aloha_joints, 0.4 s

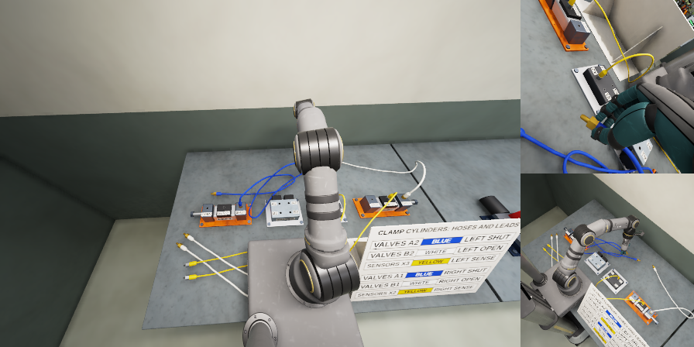R joints -12 39 -22 78 -1 93 150, 460 -70 987, 8 4 -100, -93 -35 -9, 7, tips 13 29 104, 20 49 105, 5 48 105. Torso joints 581. Base. Camera 13 155 1543, 59 -3 -81, -6 -100 0
[-0.201, 0.689, -0.386, 1.364, -0.017, 1.625, 2.621, 0.09, 0.013, 0.029, 0.104, 0.020, 0.049, 0.105, 0.005, 0.048, 0.105, 0.581, 0.000, 0.000, 0.000]

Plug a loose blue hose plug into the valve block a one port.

[-0.007, 0.653, -0.335, 1.362, 0.343, 1.864, 2.609, 0.00, 0.015, 0.051, 0.095, 0.018, 0.037, 0.100, 0.004, 0.038, 0.100, 0.581, 0.000, 0.000, 0.000]
